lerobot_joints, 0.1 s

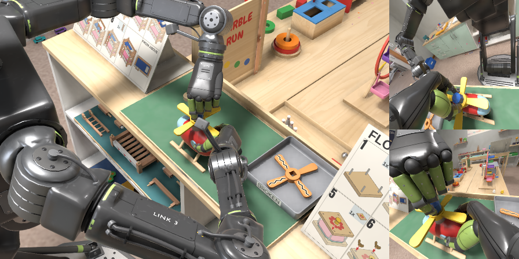R joints 66 48 -97 105 54 -13 74, 450 -29 76, -19 71 -68, 96 28 2, 44, tips 16 17 124, 22 76 125, 5 76 125, -12 71 121, -28 88 110. L joints 80 18 -83 74 117 -84 -80, 443 0 157, -1 -1 -100, 70 71 -1, 16, tips 15 -25 125, 16 -66 126, 7 -46 62, -10 -43 55, -22 -42 51. Torso joints 400. Base. Camera 17 -716 994, 34 59 -73, 87 -50 0
{"right_j1.pos": 65.7, "right_j2.pos": 47.5, "right_j3.pos": -97.5, "right_j4.pos": 105.4, "right_j5.pos": 53.8, "right_j6.pos": -13.1, "right_j7.pos": 73.9, "right_grip.pos": 46, "right_thumb_x.pos": 15.8, "right_thumb_y.pos": 17.2, "right_thumb_z.pos": 124.3, "right_index_x.pos": 21.6, "right_index_y.pos": 76.4, "right_index_z.pos": 125.3, "right_middle_x.pos": 4.6, "right_middle_y.pos": 76.1, "right_middle_z.pos": 125.4, "right_ring_x.pos": -12.0, "right_ring_y.pos": 71.0, "right_ring_z.pos": 121.5, "right_little_x.pos": -27.5, "right_little_y.pos": 87.8, "right_little_z.pos": 109.7, "left_j1.pos": 80.1, "left_j2.pos": 17.8, "left_j3.pos": -82.6, "left_j4.pos": 74.3, "left_j5.pos": 116.6, "left_j6.pos": -84.4, "left_j7.pos": -80.3, "left_grip.pos": 16, "left_thumb_x.pos": 14.7, "left_thumb_y.pos": -25.1, "left_thumb_z.pos": 124.8, "left_index_x.pos": 15.6, "left_index_y.pos": -65.9, "left_index_z.pos": 125.6, "left_middle_x.pos": 6.8, "left_middle_y.pos": -45.6, "left_middle_z.pos": 62.5, "left_ring_x.pos": -10.3, "left_ring_y.pos": -43.1, "left_ring_z.pos": 55.5, "left_little_x.pos": -22.0, "left_little_y.pos": -42.2, "left_little_z.pos": 50.7, "t1.pos": 400.1, "forward.pos": 0.0, "left.pos": 0.0, "turn_left.pos": 0.0}

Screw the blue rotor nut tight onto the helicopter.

{"right_j1.pos": 65.0, "right_j2.pos": 47.4, "right_j3.pos": -97.3, "right_j4.pos": 105.0, "right_j5.pos": 53.1, "right_j6.pos": -13.1, "right_j7.pos": 73.8, "right_grip.pos": 30, "right_thumb_x.pos": 11.7, "right_thumb_y.pos": 50.5, "right_thumb_z.pos": 114.3, "right_index_x.pos": 20.2, "right_index_y.pos": 56.5, "right_index_z.pos": 121.4, "right_middle_x.pos": 5.0, "right_middle_y.pos": 65.1, "right_middle_z.pos": 122.5, "right_ring_x.pos": -11.5, "right_ring_y.pos": 66.3, "right_ring_z.pos": 120.4, "right_little_x.pos": -27.6, "right_little_y.pos": 88.9, "right_little_z.pos": 109.6, "left_j1.pos": 80.0, "left_j2.pos": 26.4, "left_j3.pos": -83.8, "left_j4.pos": 88.0, "left_j5.pos": 109.6, "left_j6.pos": -67.0, "left_j7.pos": -52.7, "left_grip.pos": 21, "left_thumb_x.pos": 15.2, "left_thumb_y.pos": -22.6, "left_thumb_z.pos": 124.7, "left_index_x.pos": 15.5, "left_index_y.pos": -69.2, "left_index_z.pos": 125.7, "left_middle_x.pos": 6.8, "left_middle_y.pos": -45.6, "left_middle_z.pos": 62.4, "left_ring_x.pos": -10.1, "left_ring_y.pos": -42.6, "left_ring_z.pos": 55.6, "left_little_x.pos": -21.6, "left_little_y.pos": -42.1, "left_little_z.pos": 50.6, "t1.pos": 399.6, "forward.pos": 0.0, "left.pos": -0.1, "turn_left.pos": 0.0}
